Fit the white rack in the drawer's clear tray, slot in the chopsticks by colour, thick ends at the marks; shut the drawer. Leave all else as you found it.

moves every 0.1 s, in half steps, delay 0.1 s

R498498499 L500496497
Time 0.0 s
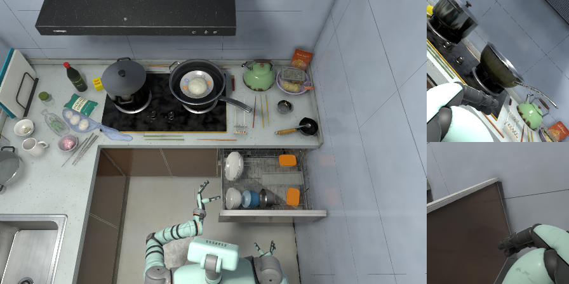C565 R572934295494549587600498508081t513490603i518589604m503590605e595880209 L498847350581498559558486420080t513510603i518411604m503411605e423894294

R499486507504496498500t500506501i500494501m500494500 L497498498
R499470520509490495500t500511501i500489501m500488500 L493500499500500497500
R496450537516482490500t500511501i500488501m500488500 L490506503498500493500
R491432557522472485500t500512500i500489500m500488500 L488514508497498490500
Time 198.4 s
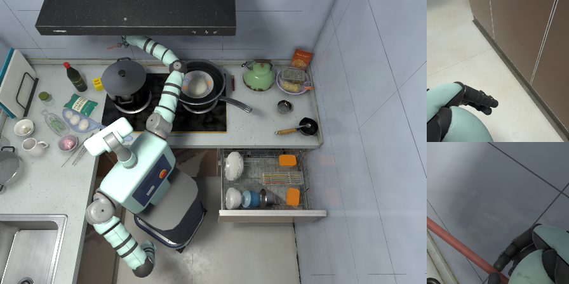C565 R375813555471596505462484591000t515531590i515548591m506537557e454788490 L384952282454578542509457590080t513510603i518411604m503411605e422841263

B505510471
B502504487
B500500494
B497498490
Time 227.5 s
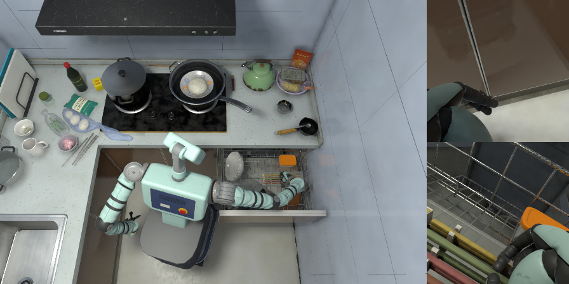C565 R614970404469595499501502600000t515530590i516547592m506537556e579891346 L365989341527578556588457518080t513510603i518411604m503411605e360876314

hold
R497496498500502497500
hold
hold
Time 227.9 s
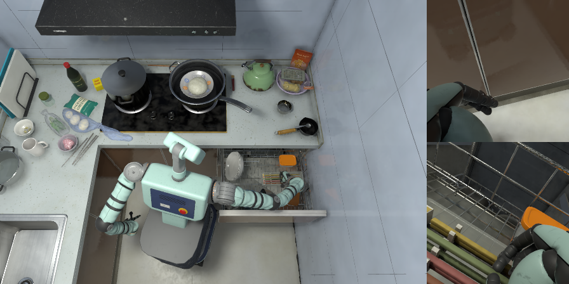C565 R614971404470595499502502600000t515530590i516547592m506537556e579891344 L365989341527578556588457518080t513510603i518411604m503411605e360876314

hold
R502494501
hold
hold
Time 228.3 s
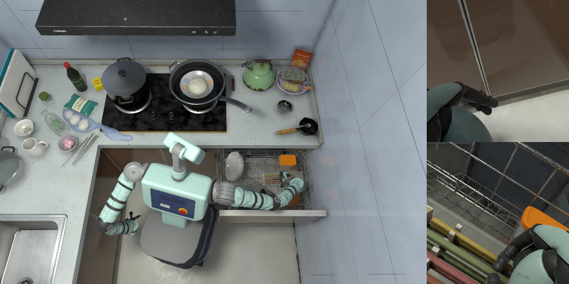C565 R614970404470595499502502600000t515530590i516547592m506537556e579891344 L365989341527578556588457518080t513510603i518411604m503411605e360876314

hold
Rt500501499i500499500
Rt499500500i500499500
Rt500499500i500501500
Rt500498500i500502499
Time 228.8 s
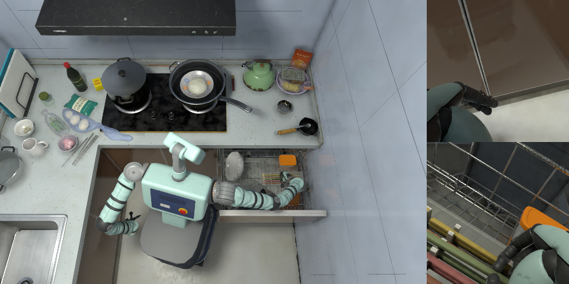C565 R614970404470595499502502600000t514530590i516547592m506537556e579891344 L365989341527578556588457518080t513510603i518411604m503411605e360876314

Rt501497500i500503500
Ri500503500
Rt500498500i499504500m500500503
Rm500499504
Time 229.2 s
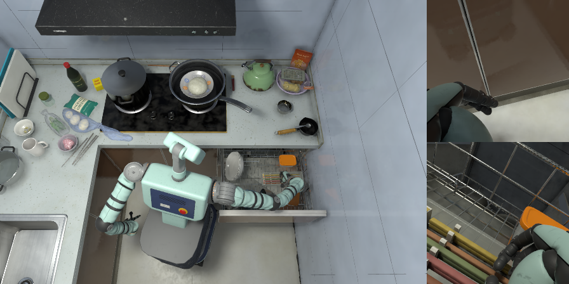C565 R614970404470595499502502600004t515527590i515551592m506537557e579891344 L365989341527578556588457518080t513510603i518411604m503411605e360876314

Rm500499504
Rm499500503
R499494502
R499492502
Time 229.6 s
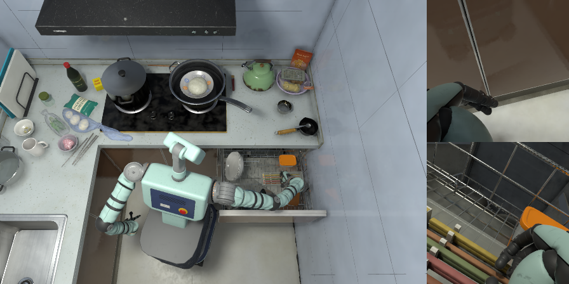C565 R614970404470595499502502600006t515526590i515553592m505536561e579891344 L365989341527578556588457518080t513510603i518411604m503411605e360876314

R498486499m500500501
R500478497
R498470499
R498464499
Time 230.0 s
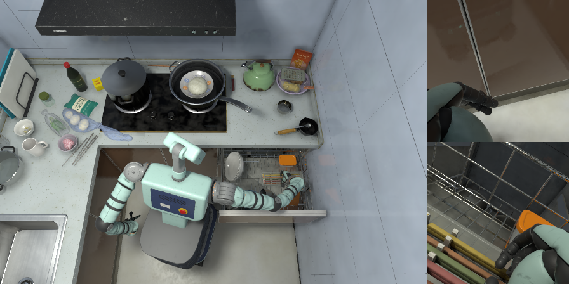C565 R614967405470596499502502600006t515526590i515553592m505536562e580889343 L365989341527578556588457518080t513510603i518411604m503411605e360876314

R508460499497502500500
R524460502487500500500
R533464503483500499500
R529470502486500499500
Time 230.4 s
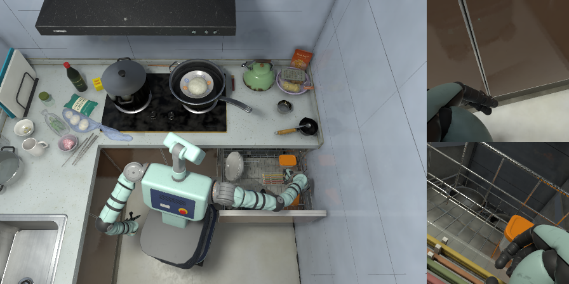C565 R618959405471595493503508600006t515526590i515553592m505536562e583884342 L365989341527578556588457518080t513510603i518411604m503411605e360876314

R517478501492500501500
R507488501
hold
hold
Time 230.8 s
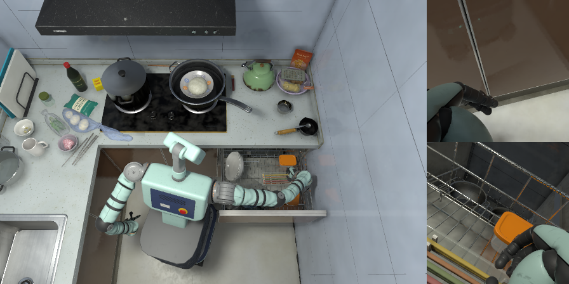C565 R621956405470595488503513599006t515526590i515553592m505536562e584882347 L365989341527578556588457518080t513510603i518411604m503411605e360876314

hold
R498482499493496499500
R499464502484490498500
R503442505475486496500
R508422506468486495500
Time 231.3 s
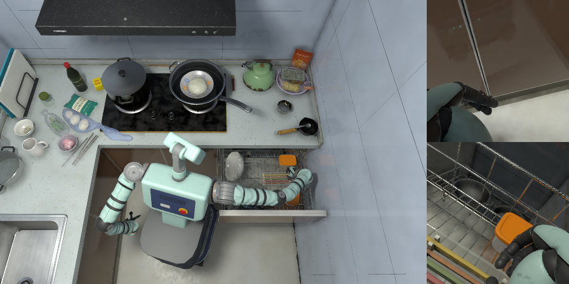C565 R622953405472594481499519598006t515526590i515553592m505536562e585879348 L365989341527578556588457518080t513510603i518411604m503411605e360876314

R511408506465488493500
R513400503463490488500
R514394501466492485500
R516392500468496482500
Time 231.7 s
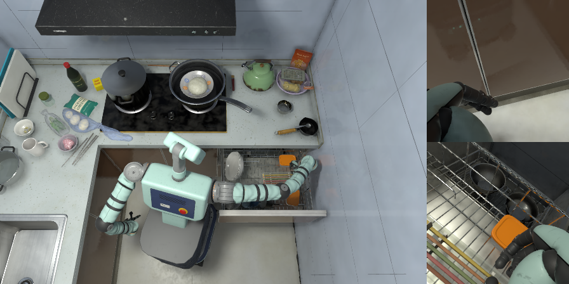C565 R625934405480587455493544589006t515526590i515553592m505536562e588866354 L365989341527578556588457518080t513510603i518411604m503411605e360876314

R514392496471502479500
R511392493473504479500
R507392488475506477500
R502394481477508477500
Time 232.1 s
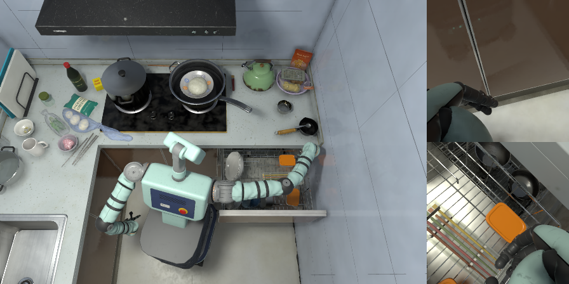C565 R629911404493577437501564577006t515526590i515553592m505536562e590854357 L365989341527578556588457518080t513510603i518411604m503411605e360876314

R497396472479510478500
R493398464483514479500
R495404455491520480500
R499410450497522478500
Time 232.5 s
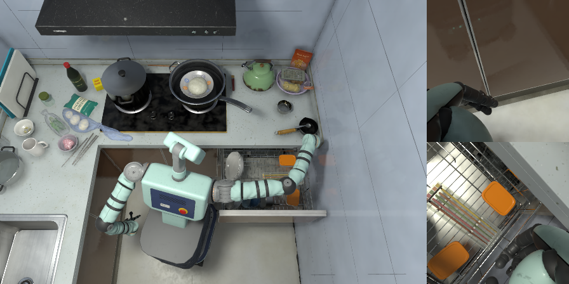C565 R629885397500567425522573565006t515526590i515553592m505536562e589838350 L365989341527578556588457518080t513510603i518411604m503411605e360876314

R507418447506522477500
R515428446512520476500
R523442449516516477500
R528456456516510480500
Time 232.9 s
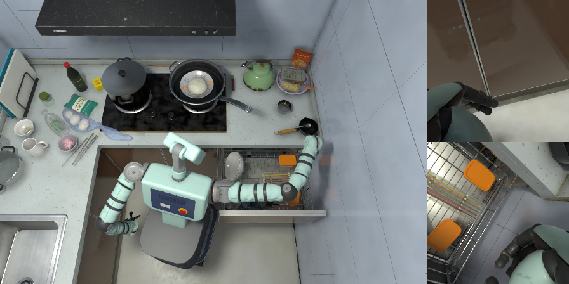C565 R631870387500570428543565563006t515526590i515553592m505536562e585826341 L365989341527578556588457518080t513510603i518411604m503411605e360876314

R529470464514502483500
R525482472510498485500
R518490481506498489500
R511492486505498494500
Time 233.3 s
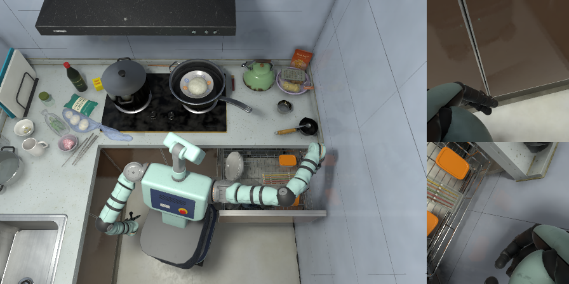C565 R638864379508576436553551567006t515526590i515553592m505536562e579816333 L365989341527578556588457518080t513510603i518411604m503411605e360876314

hold
R500496497
hold
hold
R498494499
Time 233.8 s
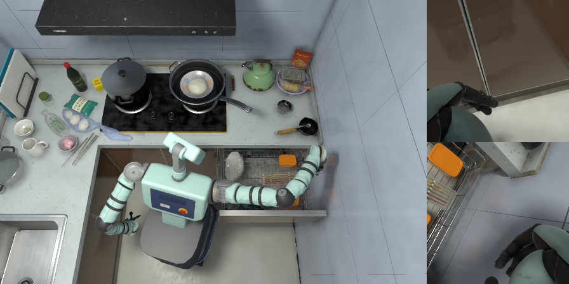C565 R640864377511577437554548569006t515526590i515553592m505536562e578815332 L365989341527578556588457518080t513510603i518411604m503411605e360876314

R497486498e502496497 L499492502501500498500e500494497
R495472496e502480494 L500480503e499484492
R497458495501500498500e502466494 L499468502e500472487
R497450495e505462494 L498458499e498462483
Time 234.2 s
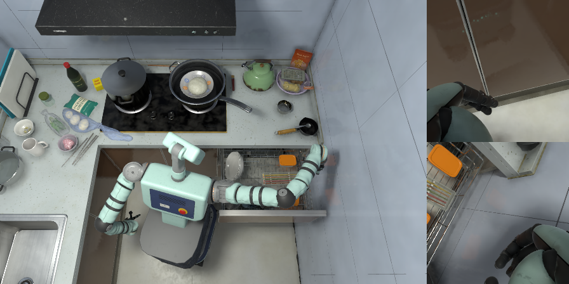C565 R640860377511577438554548569006t515526590i515553592m505536562e578813331 L365986342527578557588456518080t513510603i518411604m503411605e359874314

R497444498e508464493 L500450500503500500500e497454482
R498444499e509466495 L500448500e495454481
R497454500e509472495 L500454500500500500500e495458483
R497460500e511476493 L498458499e496462486
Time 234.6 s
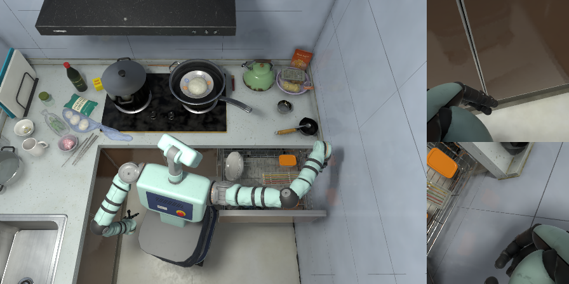C565 R639848376511578438554548569006t515526590i515553592m505536562e579804329 L365975342527577558588456517080t513510603i518411604m503411605e359864310

R497456500e511478493 L498456499e496460486
R497454500e509478495 L498458499e494462488
R497454500e508480496 L498458499e494462488
R497456500e508482499 L498456499e494460488
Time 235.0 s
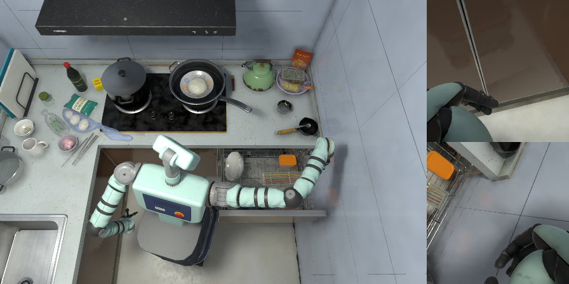C565 R639839376511578438554548569006t515526590i515553592m505536562e581799328 L365966342527577557588456517080t513510603i518411604m503411605e357855306

R499458502e507482501 L498458499e493462489
R499462502e506482502 L498460499e492464491
R499466502e504482501 L497464498498500499500e493468492
R498468503e505482504 L497466498497500500500e495470493
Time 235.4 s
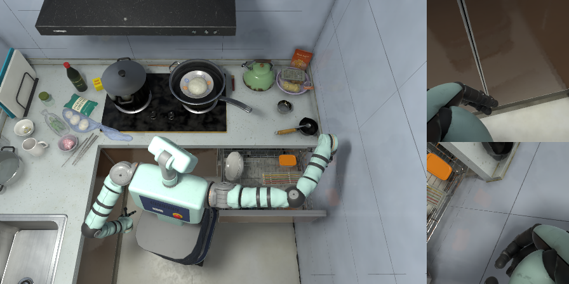C565 R640830377511578438554548569006t515526590i515553592m505536562e583795328 L365957342527577557588456518080t513510603i518411604m503411605e356847304

R498472503e503482502 L498472499e495474496
R499484502499500502500e503490502 L498484499e497486500
R497496500
L498498499
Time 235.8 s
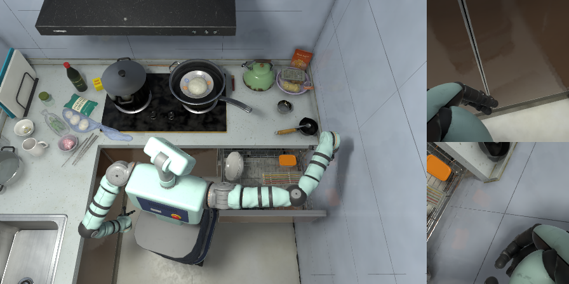C565 R640826377510577437554549569006t515526590i515553592m505536562e584792329 L365952341527578557588457518080t513510603i518411604m503411605e355841303

R499496502
hold
hold
B500500502
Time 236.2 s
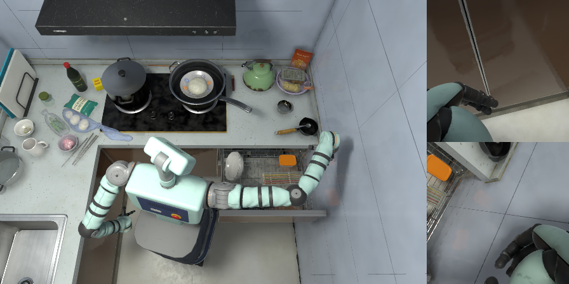C565 R640827377510577437554549569006t515526590i515553592m505536562e584792329 L365952341527578556588457518080t513510603i518411604m503411605e355841303

B502501507
B503503515
R498496503498500499500 B505504524
B507505532
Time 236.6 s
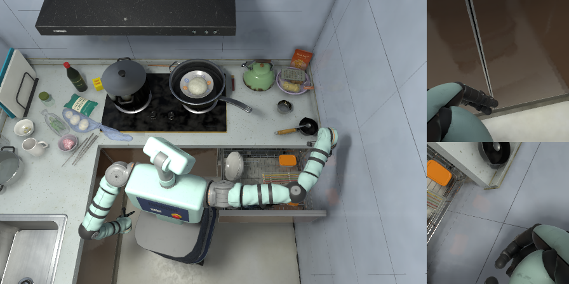C565 R638827384512577438551549571006t515526590i515553592m505536562e584792333 L364952339525578557588457521080t513510603i518411604m503411605e355841302

B508507539
B509508547
B510509554
B512510559
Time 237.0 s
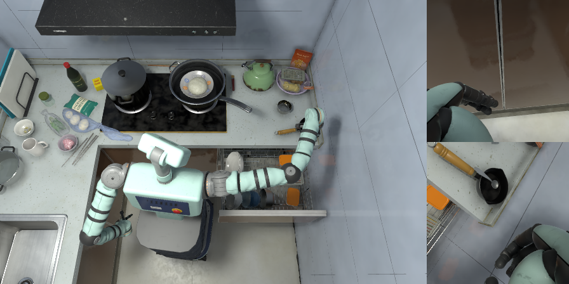C565 R627827414521577440542549577006t515526590i515553592m505536562e581792353 L362952333517578560584457532080t513510603i518411604m503411605e358841295

B513511564
B514511569
B514512573
R497496500 B515513576
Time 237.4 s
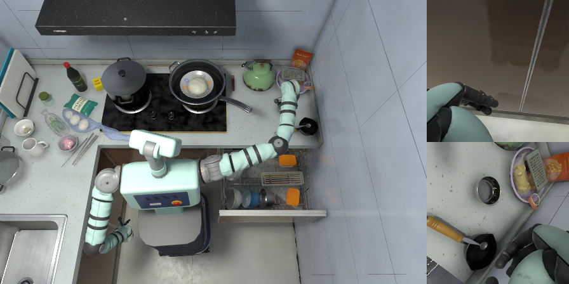C565 R603827455533577445525549583006t515526590i515553592m505536562e571792386 L361952322504578562576457549080t513510603i518411604m503411605e364841285

B515514578
B516514580
B516514581
B516514580
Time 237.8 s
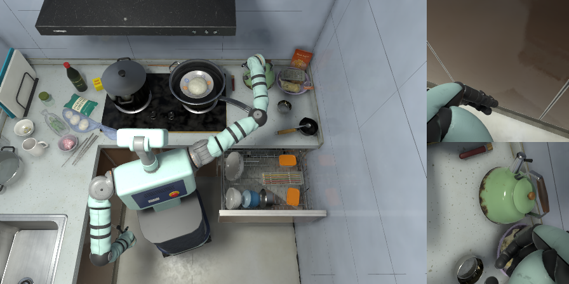C565 R564827498545577455504549587006t515526590i515553592m505536562e550792422 L362952309489578562561457566080t513510603i518411604m503411605e374841274

B515514579
B515513577
B515512574
B514512570
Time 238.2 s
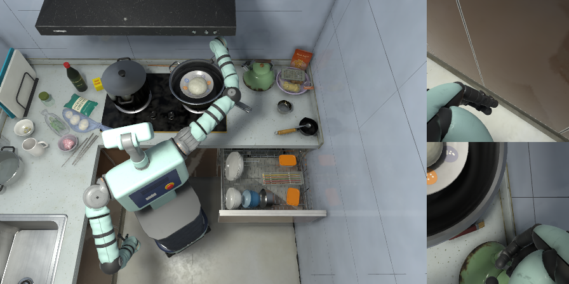C565 R517827529555577467483549586006t515526590i515553592m505536562e521792452 L366952297474578557544457579080t513510603i518411604m503411605e387841265

B513511565
B512510561
B510510555
B509509548
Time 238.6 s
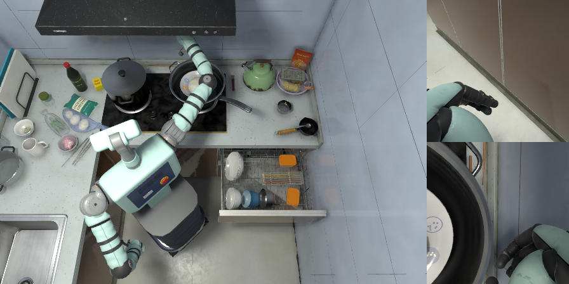C565 R473827546560577478466549580006t515526590i515553592m505536562e492792472 L371952288464578551527457586080t513510603i518411604m503411605e398841261

B509507541
B507505534
B505504526
B504503518
